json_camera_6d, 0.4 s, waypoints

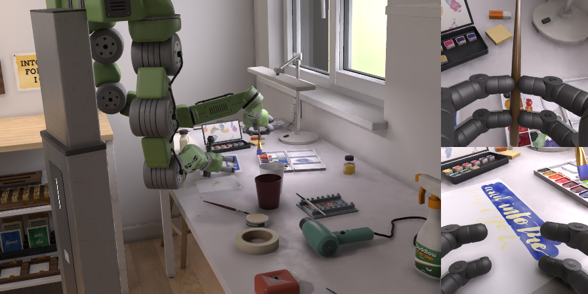R 8 64 2070, 42 10 90, 90 8 -43, 46, tips 18 -31 131, 18 31 131, -18 31 131, -18 -31 131. L 149 -65 2158, 19 38 91, 98 -6 -18, 1, tips 19 9 130, 18 -8 131, -18 -9 130, -18 10 130. Base. Camera 649, -5 -96 -27
{"right": {"position": [0.008, 0.064, 2.070], "rotation": [0.113, -0.992, 0.060, 0.899, 0.076, -0.431], "gripper": 0.046, "thumb": [0.018, -0.031, 0.131], "index": [0.018, 0.031, 0.131], "middle": [-0.018, 0.031, 0.131], "ring": [-0.018, -0.031, 0.131]}, "left": {"position": [0.149, -0.065, 2.158], "rotation": [0.016, -0.924, 0.383, 0.981, -0.059, -0.183], "gripper": 0.001, "thumb": [0.019, 0.009, 0.130], "index": [0.018, -0.008, 0.131], "middle": [-0.018, -0.009, 0.130], "ring": [-0.018, 0.010, 0.130]}, "base": [0.000, 0.000, 0.000]}

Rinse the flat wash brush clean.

{"right": {"position": [0.010, 0.078, 2.072], "rotation": [0.118, -0.991, 0.067, 0.896, 0.077, -0.436], "gripper": 0.046, "thumb": [0.018, -0.031, 0.130], "index": [0.018, 0.031, 0.131], "middle": [-0.018, 0.039, 0.133], "ring": [-0.018, -0.046, 0.134]}, "left": {"position": [0.104, -0.053, 2.144], "rotation": [0.042, -0.866, 0.498, 0.983, -0.054, -0.176], "gripper": 0.000, "thumb": [0.019, -0.009, 0.117], "index": [0.018, 0.020, 0.109], "middle": [-0.018, 0.020, 0.104], "ring": [-0.018, -0.020, 0.106]}, "base": [0.000, 0.000, 0.000]}
